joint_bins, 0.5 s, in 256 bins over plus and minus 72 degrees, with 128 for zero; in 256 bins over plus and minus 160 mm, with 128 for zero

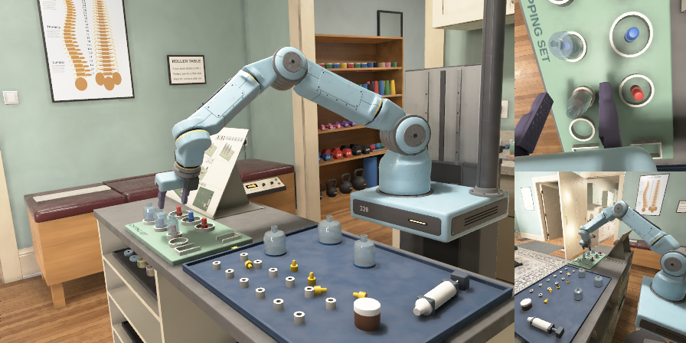R joints 27 55 21 74 -71 67 -93, 670 -254 105, 2 -44 -90, -100 -2 -1, 55. Torso joints 520. Base. Camera 1108 762 373, -55 -81 -18, -82 57 -6

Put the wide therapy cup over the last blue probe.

112 113 129 164 119 122 163 210 128 128 128 128
